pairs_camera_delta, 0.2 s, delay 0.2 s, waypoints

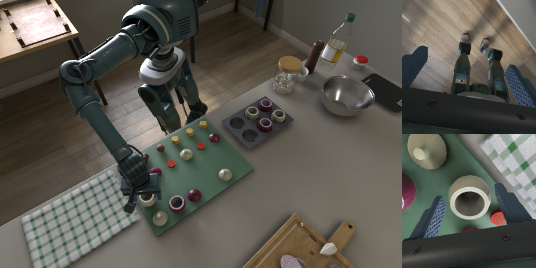R -180 210 824, 1 59 81, -100 8 -4, 70. L 253 -532 1034, 0 59 81, -39 74 -54, 110. Base. Camera 1748, 0 -59 -81

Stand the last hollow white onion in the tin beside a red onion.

R: position x=+0 y=+1 z=+2 grip=-16 | L: position x=+0 y=+0 z=+0 | base forward=+0 left=+0 turn_left=+0.0
